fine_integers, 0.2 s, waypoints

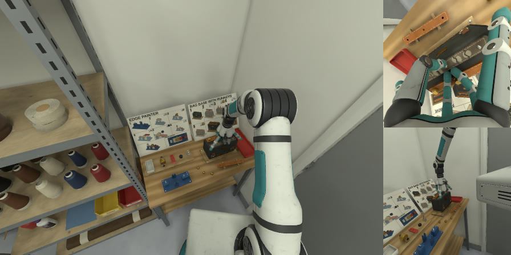R 634 62 162, 0 0 -100, 88 48 0, 17, tips 0 -16 145, 107 -35 135, 9 14 146, -9 14 146, -107 -35 134. Base. Camera 21 196 953, 66 8 -75, 12 -99 0
63382,6166,16228,-16067,-26952,42,1651,0,-1601,14502,10696,-3470,13458,911,1369,14560,-894,1364,14565,-10747,-3465,13411,0,0,0

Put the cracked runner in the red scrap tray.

63382,6166,17028,-15956,-27017,8,160,0,-821,14133,10158,-3267,13829,577,741,14238,-452,734,14170,-9808,-3136,14143,-27,17,1
